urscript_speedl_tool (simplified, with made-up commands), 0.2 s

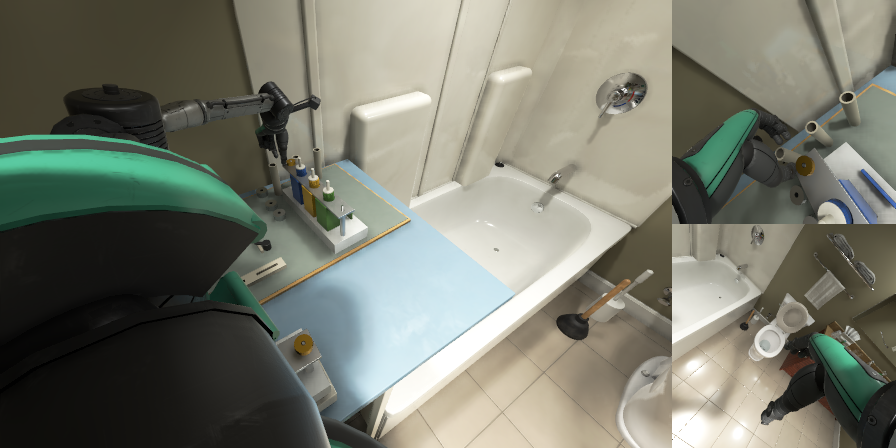R 584 45 -138, 0 100 0, 76 0 65, 96, tips 15 -12 123, 21 106 124, 4 106 125, -13 107 122, -28 104 102. L -175 408 734, 0 100 0, 46 0 -89, 36, tips 13 -21 124, 24 -72 125, 6 -72 125, -10 -40 66, -21 -39 59. Base. Head 50 42. Camera 557, -2 68 73, 100 2 0

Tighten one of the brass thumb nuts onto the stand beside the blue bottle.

right: speedl(in_tool([0.000, 0.000, 0.000, 0.00, 0.00, 0.00]), a=5)
right: rq_move(0)
right: set_thumb([0.000, 0.000, 0.000])
right: set_index([0.000, 0.000, 0.000])
right: set_middle([0.000, 0.000, 0.000])
right: set_ring([0.000, 0.000, 0.000])
right: set_little([0.000, 0.000, 0.000])
left: speedl(in_tool([-0.003, 0.066, 0.001, 0.00, 0.00, 0.00]), a=5)
left: rq_move(169)
left: set_thumb([0.005, 0.002, 0.000])
left: set_index([0.000, 0.000, 0.000])
left: set_middle([0.000, 0.000, 0.000])
left: set_ring([0.000, 0.000, 0.000])
left: set_little([0.000, 0.000, 0.000])
set_base([0.000, 0.000, 0.00])
set_head([0.00, 0.00])
